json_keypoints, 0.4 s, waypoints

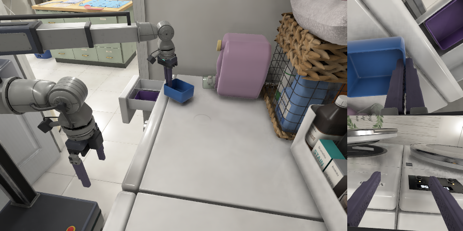R 580 -59 1042, 0 0 -100, 0 100 0, 80. L 696 441 1043, 5 8 -100, -85 53 0, 2. Camera 846 -381 1513, -12 78 -62, 99 16 2
{"right": {"points": [579.6, -59.4, 1161.6, 579.8, -109.5, 1041.6, 579.8, -9.5, 1041.6]}, "left": {"points": [689.8, 431.5, 1162.3, 687.1, 447.2, 1042.9, 705.5, 435.7, 1042.9]}}

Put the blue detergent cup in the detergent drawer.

{"right": {"points": [579.6, -59.7, 1161.5, 579.7, -109.7, 1041.5, 579.7, -9.7, 1041.5]}, "left": {"points": [577.9, 516.2, 1162.8, 569.4, 530.9, 1043.6, 589.1, 527.2, 1043.4]}}
